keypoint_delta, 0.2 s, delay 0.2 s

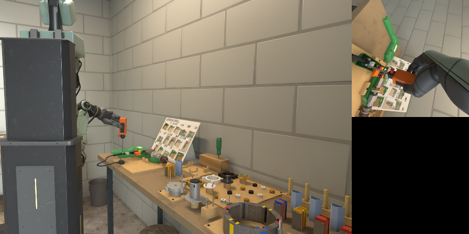R -351 197 1538, 88 47 5, -6 0 100, 35, tips 19 28 148, 30 83 150, 8 83 150, -13 52 67. Base. Camera 431, 0 9 100, 100 -1 0

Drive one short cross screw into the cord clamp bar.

R500509501499500515501501486t501537487i498482495m499480492r500500500 B500500500
